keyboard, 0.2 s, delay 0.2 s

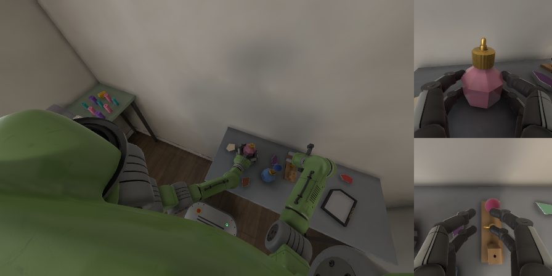R 490 723 307, 22 84 50, 92 -2 -38, 24, tips 18 -20 147, 18 20 147, -18 20 147, -18 -20 147. L 266 785 389, 57 22 79, 81 0 -58, 61, tips 19 38 146, 18 -38 147, -18 -39 147, -18 37 146. Base. Camera 816, 0 85 52, 100 0 0

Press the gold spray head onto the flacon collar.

R> d3 f3 s2 i1 L> x15
